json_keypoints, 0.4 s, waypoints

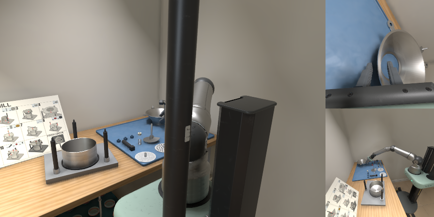R 701 -463 76, 72 4 -69, 62 -48 62, 32. Base. Camera -353 437 567, 72 -63 -29, -65 -76 2
{"arm": {"points": [614.3, -467.6, 159.2, 684.8, -450.3, 60.1, 717.2, -475.6, 92.6]}, "base": [0.0, 0.0, 0.000]}

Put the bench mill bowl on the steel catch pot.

{"arm": {"points": [622.5, -466.1, 151.1, 693.1, -449.2, 52.1, 725.4, -474.5, 84.6]}, "base": [0.0, 0.2, 0.000]}
